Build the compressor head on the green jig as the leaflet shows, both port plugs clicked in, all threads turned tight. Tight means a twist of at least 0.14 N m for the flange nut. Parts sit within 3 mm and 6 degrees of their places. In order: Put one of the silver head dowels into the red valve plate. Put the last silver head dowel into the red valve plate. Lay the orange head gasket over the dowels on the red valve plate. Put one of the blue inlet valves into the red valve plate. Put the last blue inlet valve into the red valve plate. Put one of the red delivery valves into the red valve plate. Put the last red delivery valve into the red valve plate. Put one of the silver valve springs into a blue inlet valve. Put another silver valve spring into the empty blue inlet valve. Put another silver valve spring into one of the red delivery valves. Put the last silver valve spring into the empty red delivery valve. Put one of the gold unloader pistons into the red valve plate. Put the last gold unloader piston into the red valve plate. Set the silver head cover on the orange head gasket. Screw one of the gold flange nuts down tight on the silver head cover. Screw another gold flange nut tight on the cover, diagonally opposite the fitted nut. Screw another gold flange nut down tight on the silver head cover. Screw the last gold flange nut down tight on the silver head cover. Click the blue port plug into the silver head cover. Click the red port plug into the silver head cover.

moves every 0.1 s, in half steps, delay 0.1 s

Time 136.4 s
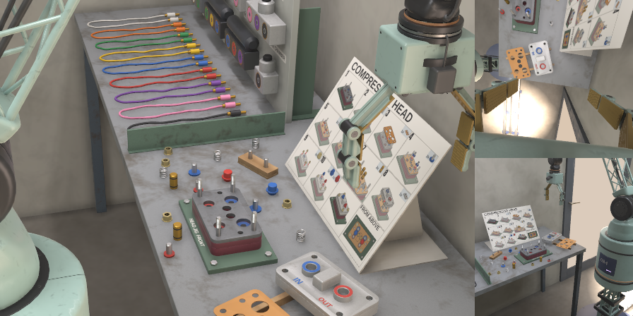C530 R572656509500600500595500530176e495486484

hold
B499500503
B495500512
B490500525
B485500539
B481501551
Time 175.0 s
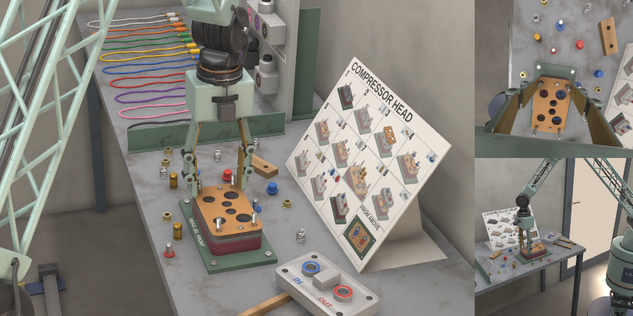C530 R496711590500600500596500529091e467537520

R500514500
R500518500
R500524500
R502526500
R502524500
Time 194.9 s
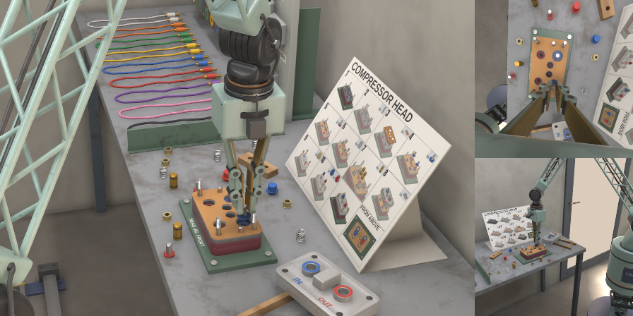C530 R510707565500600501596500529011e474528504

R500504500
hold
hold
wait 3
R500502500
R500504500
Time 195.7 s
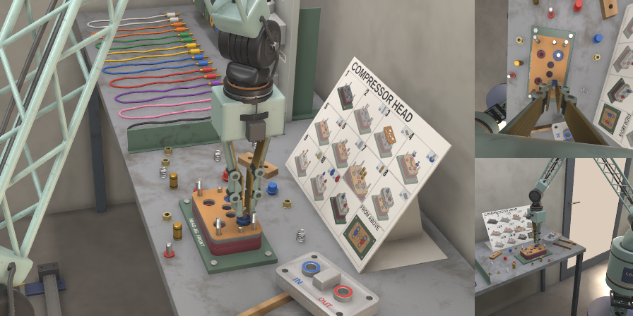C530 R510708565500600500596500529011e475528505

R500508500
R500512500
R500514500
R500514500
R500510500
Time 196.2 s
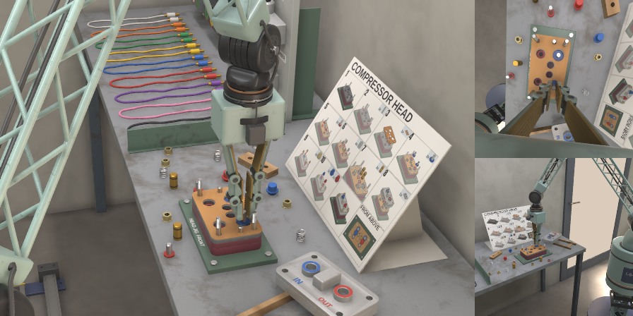C530 R510711565500600500596500529011e475530506

R500508500
hold
hold
R500500500500500500508
hold
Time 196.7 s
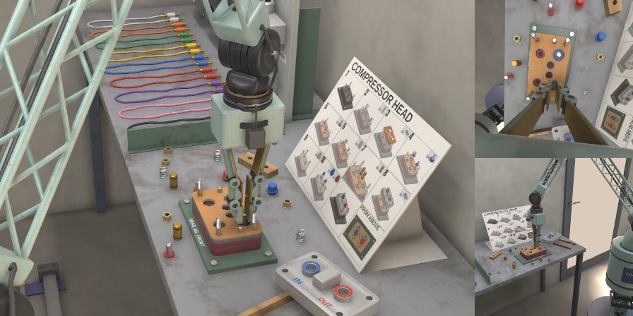C530 R510712565500600500596500529011e476531507

hold
hold
R502498500
R500488500
R500472502
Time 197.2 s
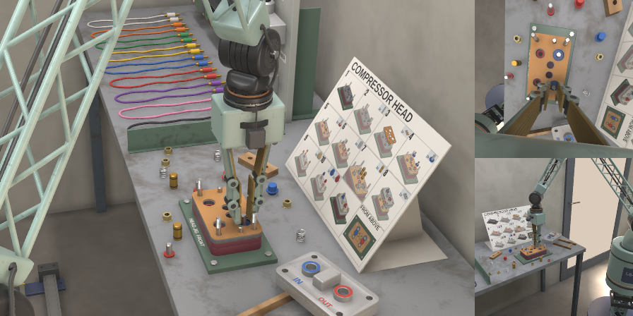C530 R510711565500600500596500529019e476530506

R495460511
R487456526500500500515
R473462553
R460470574
R454482591
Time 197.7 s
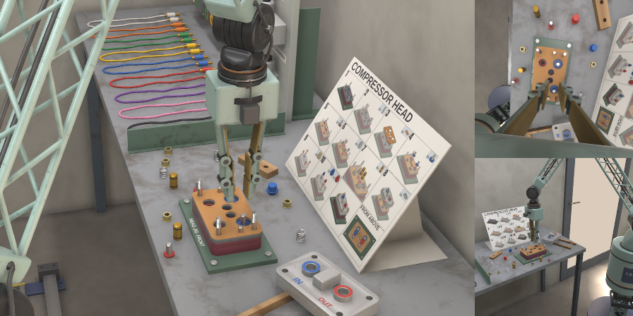C530 R505701575500600500596500529034e469527506

R454490593
R454496595
R454504593
R452514593
R454524589
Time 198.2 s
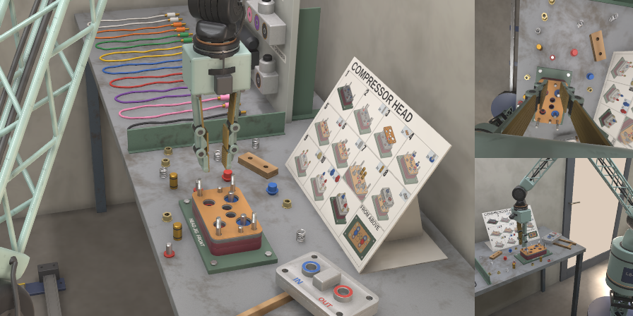C530 R493700599501600499596500529034e462535519

R462540578
R470552559
R481558536
R490552517
R498538504
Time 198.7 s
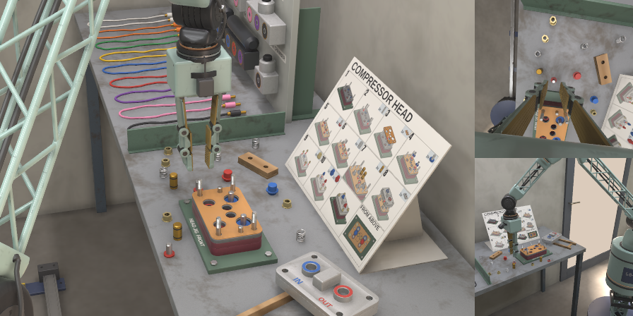C530 R486712612500600499596500529034e460546532

R502524500
R502512498
hold
R500500500
hold
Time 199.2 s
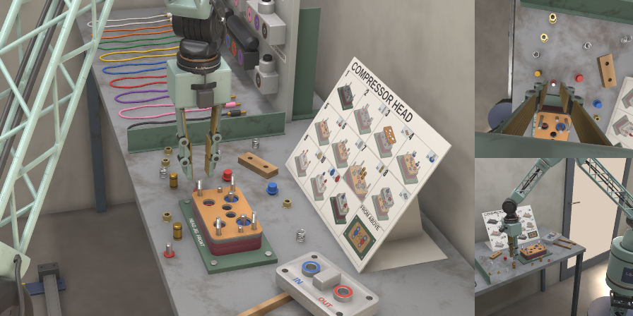C530 R486716613500600500596500529034e460547533

hold
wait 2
R498508500
R498516500
R500526500
R500530500
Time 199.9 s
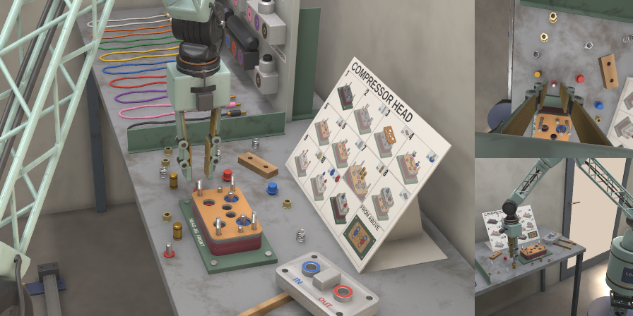C530 R486719612500600500596500529034e461549534

R500526500
R500518500
R500508498
hold
R500500500
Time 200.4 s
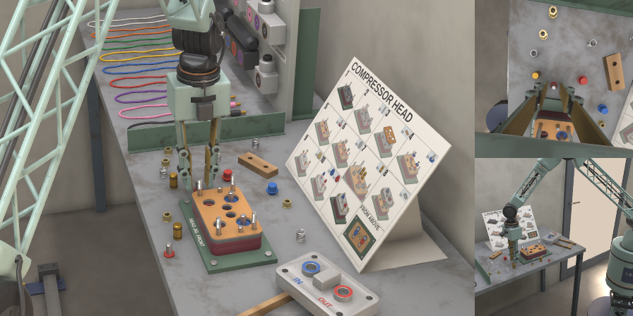C530 R486723612500600500596500529034e461551536

R500500502500502500475
hold
R500500500
hold
hold
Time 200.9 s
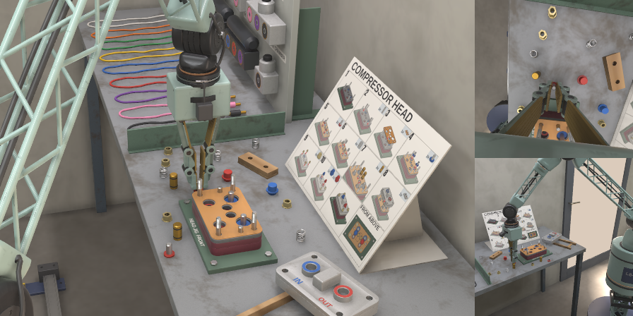C530 R486723612500600500596500528011e461551536

hold
R500500500500498500497
hold
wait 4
R500486500
R500468498
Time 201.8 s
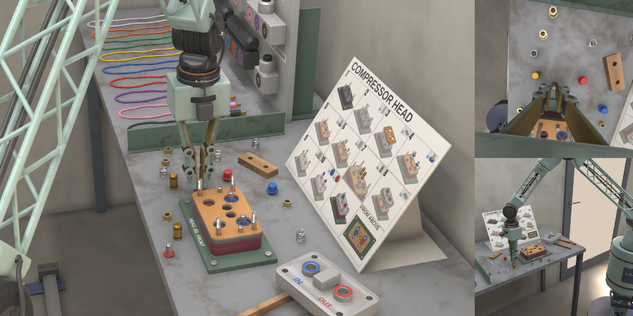C530 R486722612500600500596500529011e461551536

R501440490
R504420482
R508408467
R511414449
R513424433
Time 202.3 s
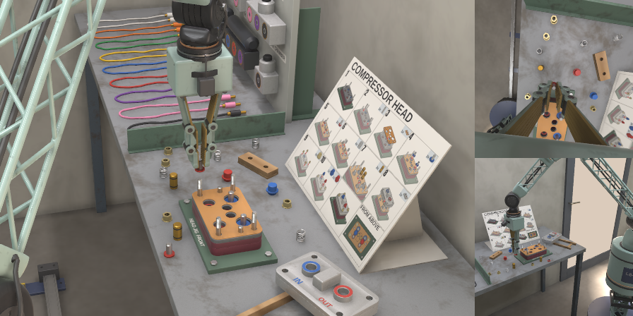C530 R487703606500600501596499529011e459538523

R514432423
R516448419
R518466420
R515492431
R511518445
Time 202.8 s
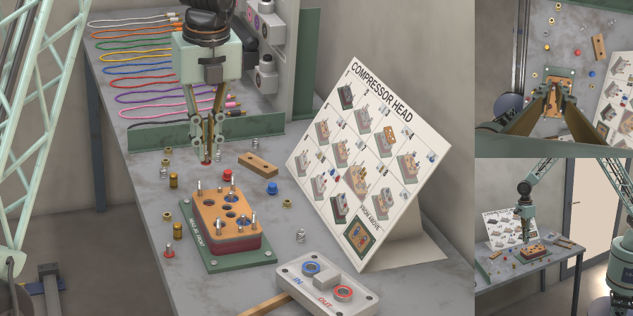C530 R491691586500600502596499529011e459524506

R506548467
R504566482
R503566494
R501556496
R498536498
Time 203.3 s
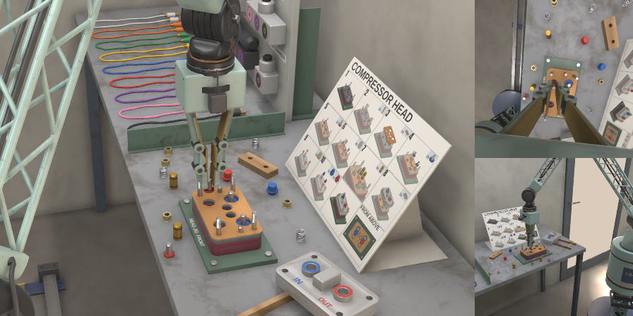C530 R492705582500600500596500529011e463530512

R500524500
R500510500
R500502500500502500500
hold
hold
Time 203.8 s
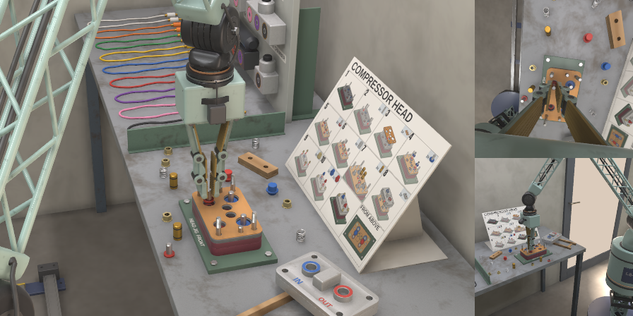C530 R492708581500600500596500528011e464531514

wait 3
R500502500
R500506502
R500510502
R500512500
R500512498
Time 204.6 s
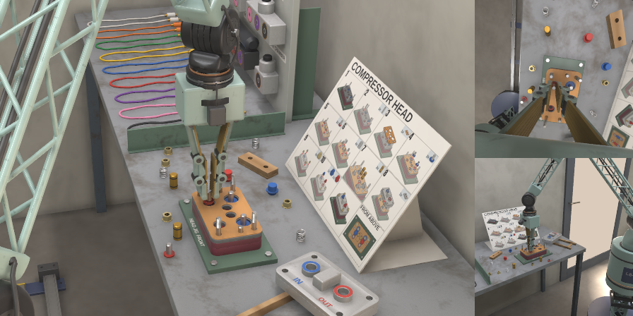C530 R492710582500600500596500528011e464532515

R500512500
R500512500
R500510500
hold
hold
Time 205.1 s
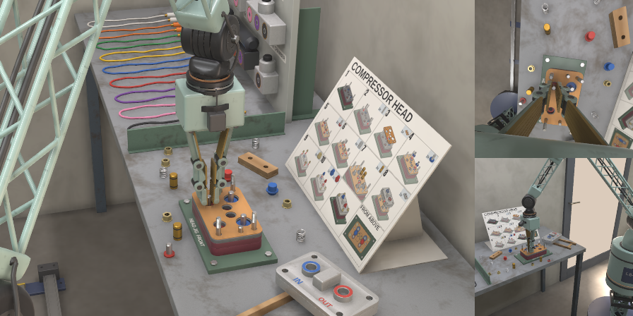C530 R492712582500600500596500528011e465534516

R500500500500500500508
hold
hold
hold
R500498500
R500486500
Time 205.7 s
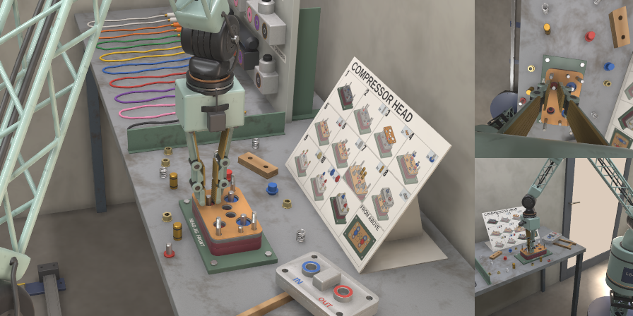C530 R492712582500600500596500528019e465533516

R500472500
R497458494
R490456483500500500515
R473468460
R458488438
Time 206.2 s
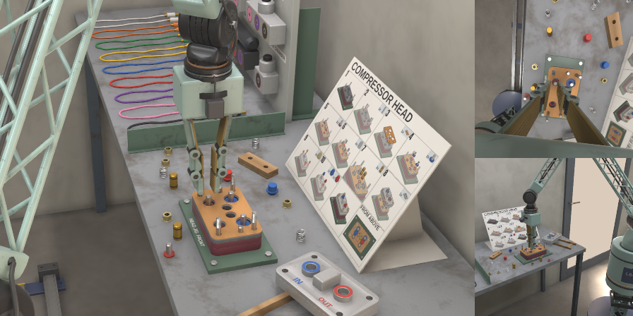C530 R490703578500600500596500528020e461527509

R447508425
R444520418
R447530423
R456534434
R468538452
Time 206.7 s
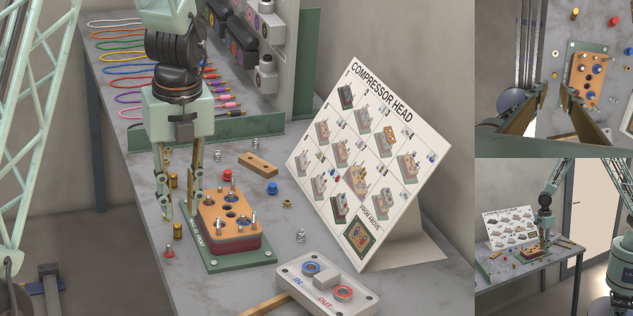C530 R477709558501600501596499528034e456521503

R478538467
R488532482
R495520493
R500510500
hold
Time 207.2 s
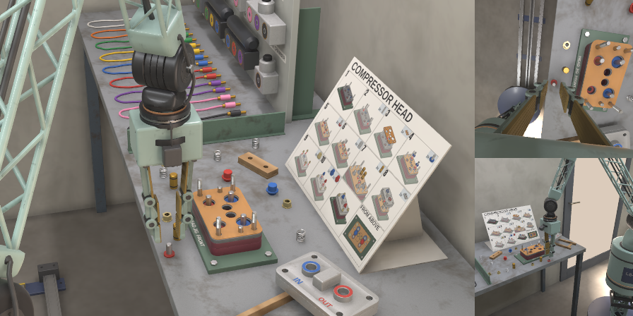C530 R474716554500600500596500528034e456524507

R500500500
hold
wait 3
R500506500500498500500
R500516500
R500526500
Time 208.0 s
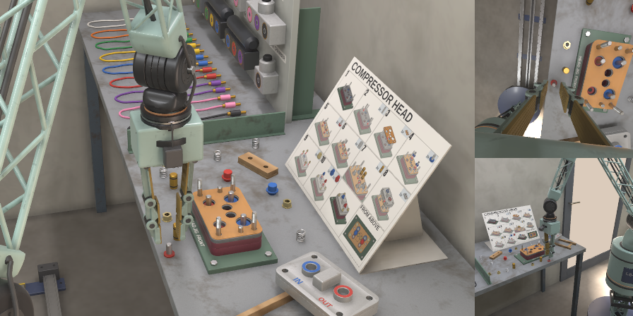C530 R474717554500600500596500529034e457525508

R500530500
R500526500
R500518500
R500508500
R500504500
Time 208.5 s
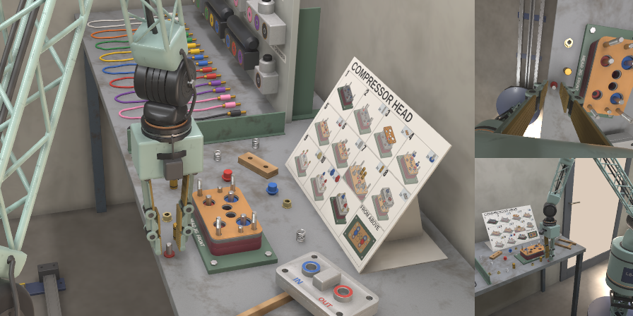C530 R474723554500600500596500529034e458529512

hold
hold
R500500500500500500475
hold
hold
hold
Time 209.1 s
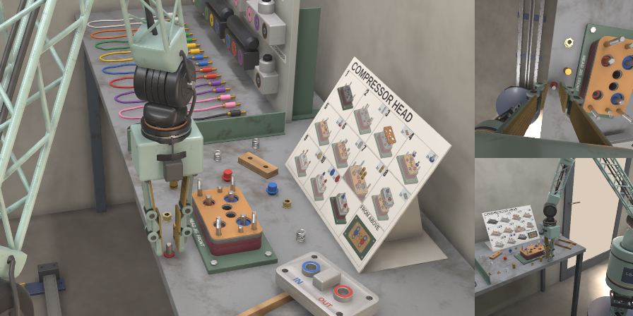C530 R474723554500600500596500529017e459529513

hold
hold
R500500500500500500497
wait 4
R502484500
R504466501
R512438504
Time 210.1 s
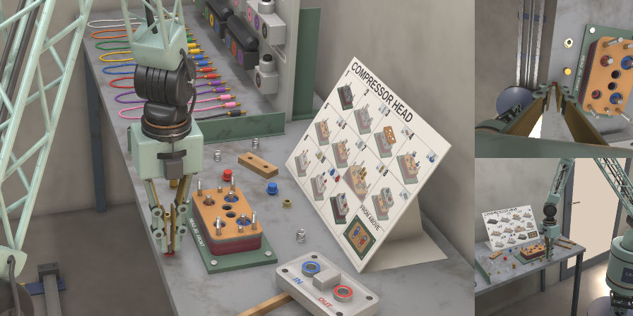C530 R474720554500600500596500529011e458527510

R523418509
R537404513
R544404516
R552410517
R556418519
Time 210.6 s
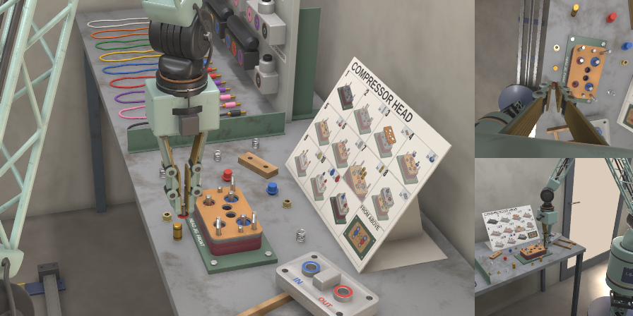C530 R483696557500600500596500529011e456516494

R558436520
R554460519
R546498516
R539532513
R527566510
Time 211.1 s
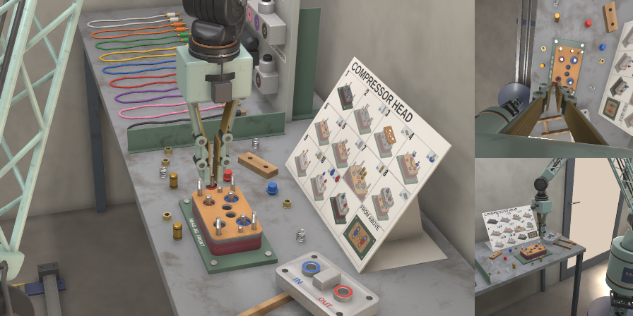C530 R496690562499600500596501529011e461517492

R518580504
R506578501
R502562500
R500540500
R500524500
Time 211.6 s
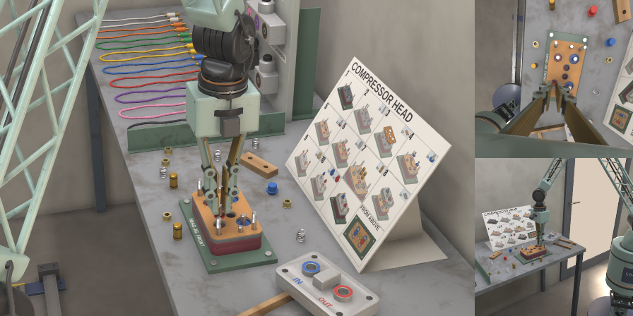C530 R498707562499600499596501529011e468525503

R500510500
hold
hold
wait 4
R500502500
R500506500
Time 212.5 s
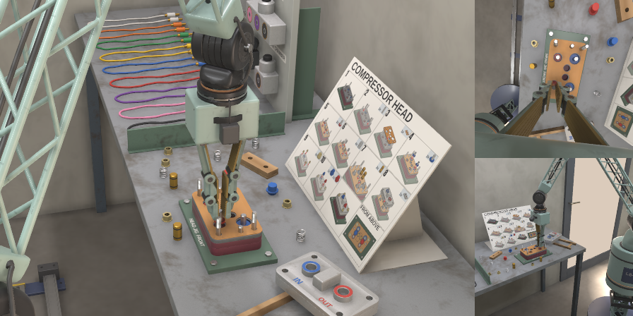C530 R498708562500600500596500529011e468526504

R500510500
R500512500
R500512500
R500512500
R500510500
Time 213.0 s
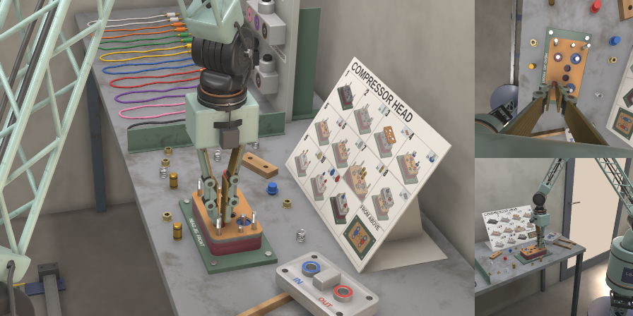C530 R498711562500600500596500529011e469527506

R500508500
hold
R498502500
hold
hold
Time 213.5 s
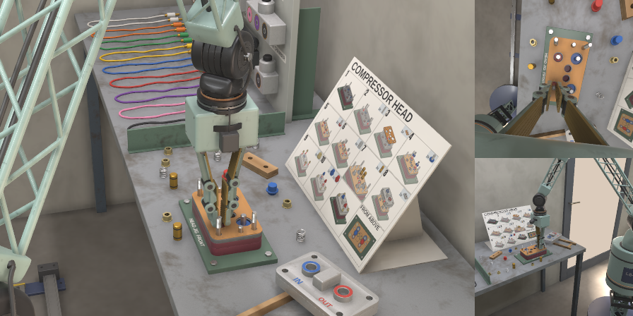C530 R498712562500600500596500529011e469528507

R500500500500500500508
hold
hold
hold
R500498500
R500486500
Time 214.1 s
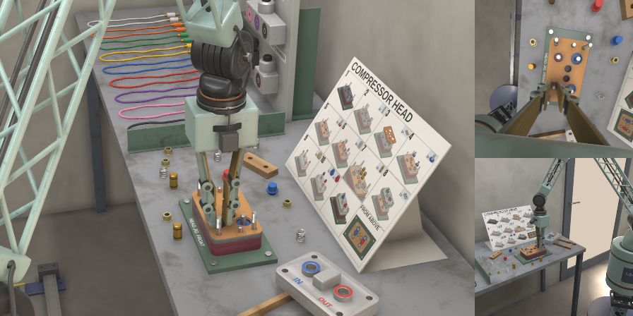C530 R498712562500600500596500529019e469528506

R502470502500500500518
R503448510
R505436523
R510440550
R516454577
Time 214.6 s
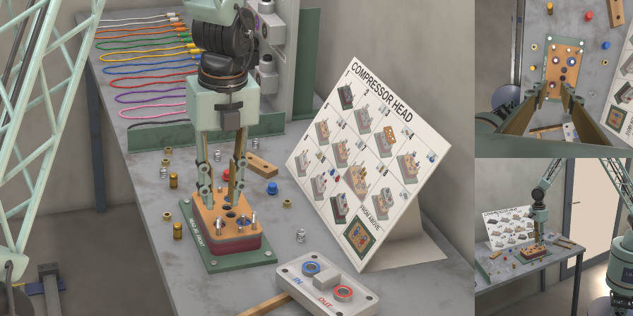C530 R499699567500600500596500529037e466523501

R522476598
R521488604
R522500608
R522506610
R524510610
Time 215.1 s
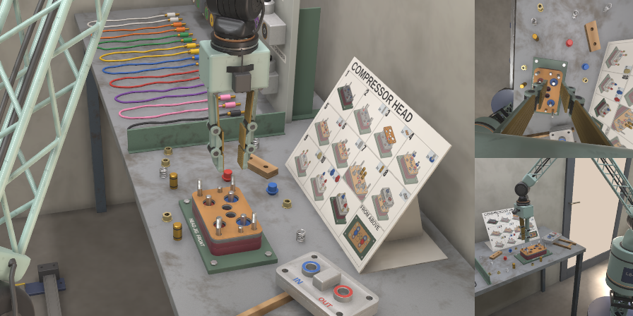C530 R504696593499600498596501529037e468533514

R524512608
R524516608
R522520610
R522522610
R522522608
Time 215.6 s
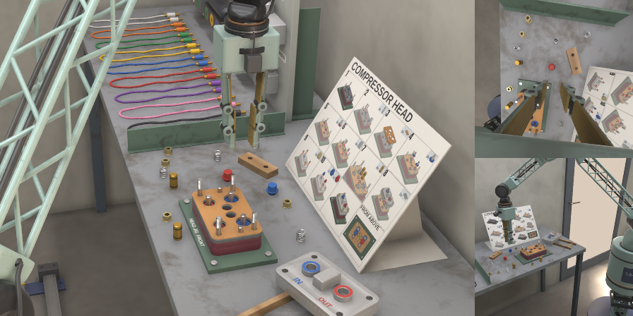C530 R510699621499600498596501529037e472551531

R522524608
R522526608
R522532608
R523534604
R522538598
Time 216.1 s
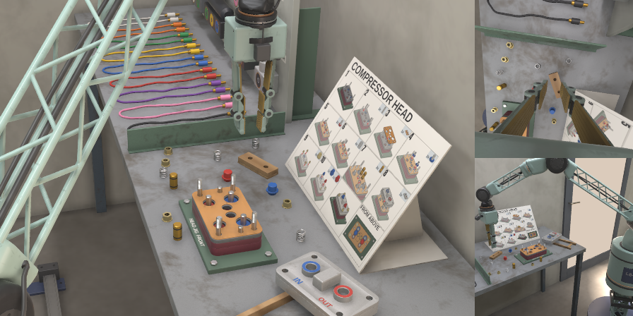C530 R516705648499600498596502529037e476575549

R519540587
R513542568
R510544548
R507536527
R505526511
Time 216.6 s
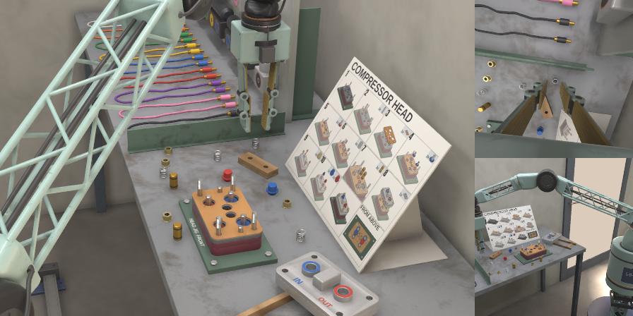C530 R519714663499600498596501529037e478597559

R502512502
hold
hold
hold
hold
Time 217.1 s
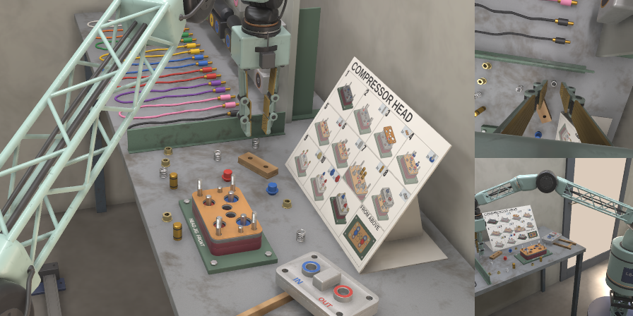C530 R519716663500600500596500529037e478596558

hold
hold
R500510502
R500520502
R500532500
R500536500
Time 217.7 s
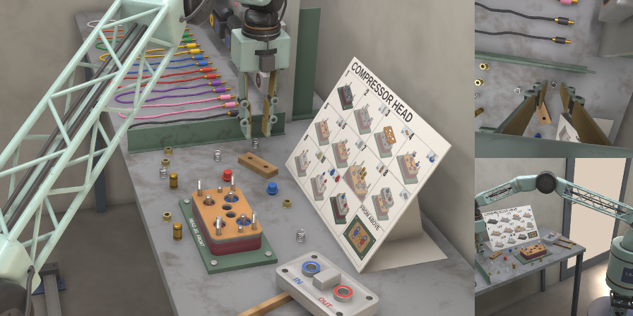C530 R519719664500600500596500529037e478598559

R500530500
R500522500
R500508500
R500506500
hold
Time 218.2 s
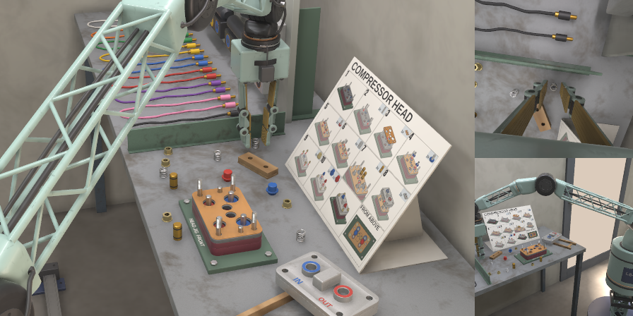C530 R519724664500600500596500529037e479601560

hold
hold
R500498500500500500479
hold
R500500500
hold
